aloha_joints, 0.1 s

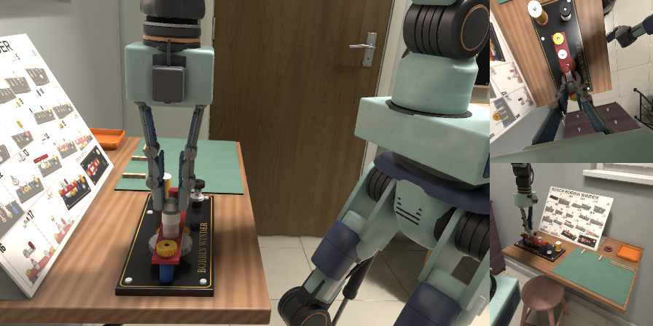R joints -2 35 3 100 -2 46 -60, 535 36 911, 0 0 -100, -91 40 0, 17. Torso joints 361. Base. Camera 689 492 1137, -46 -81 -35, -88 47 7
[-0.027, 0.606, 0.055, 1.743, -0.040, 0.796, -1.055, 0.12, 0.361, 0.000, 0.000, 0.000]

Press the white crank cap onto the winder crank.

[-0.027, 0.609, 0.055, 1.743, -0.040, 0.792, -1.055, 0.06, 0.361, 0.000, 0.000, 0.000]
